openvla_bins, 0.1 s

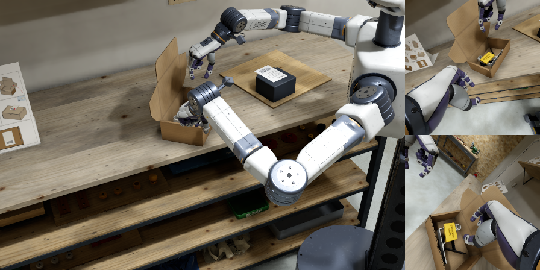R -13 -208 1754, -16 83 54, -90 10 -42, 23, tips 15 18 125, 15 70 126, 6 43 75, -10 40 66, -22 39 60. L -6 -27 1574, 23 67 70, 63 45 -63, 17, tips 15 -24 125, 15 -69 126, 6 -43 74, -10 -40 66, -22 -39 59. Base. Camera 1121, -3 -79 -61

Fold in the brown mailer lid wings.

129 122 125 127 135 140 43 128 128 128 128 128 128 128 128 128 128 128 128 128 128 128 119 125 129 131 123 119 30 127 129 130 127 122 130 128 127 129 128 128 128 128 128 128 128 128 128
